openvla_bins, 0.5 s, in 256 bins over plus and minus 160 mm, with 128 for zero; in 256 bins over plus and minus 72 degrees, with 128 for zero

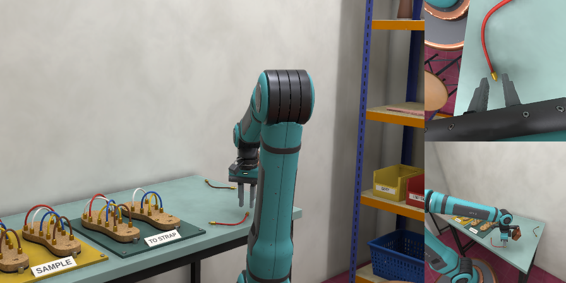R 111 200 1855, -1 98 21, -94 -8 33, 24. Camera 627, 1 -98 -21

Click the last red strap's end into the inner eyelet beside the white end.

128 145 132 129 119 127 56
